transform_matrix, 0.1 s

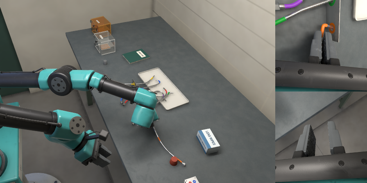R 499 -411 200, 63 -31 -71, -35 -93 10, 26. L 771 -159 38, 41 52 -75, 90 -12 41, 4. Camera 429 -876 953, 26 68 -69, 95 -32 4
right matrix: 0.697 -0.349 0.627 0.499 -0.183 -0.931 -0.315 -0.411 0.693 0.105 -0.713 0.200; gripper: 0.026
left matrix: -0.120 0.903 0.413 0.771 0.848 -0.123 0.516 -0.159 0.516 0.412 -0.751 0.038; gripper: 0.004

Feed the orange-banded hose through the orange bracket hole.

right matrix: 0.697 -0.348 0.627 0.499 -0.183 -0.931 -0.315 -0.411 0.693 0.105 -0.713 0.200
left matrix: -0.171 0.889 0.425 0.778 0.802 -0.126 0.585 -0.165 0.573 0.440 -0.691 0.032; gripper: 0.000
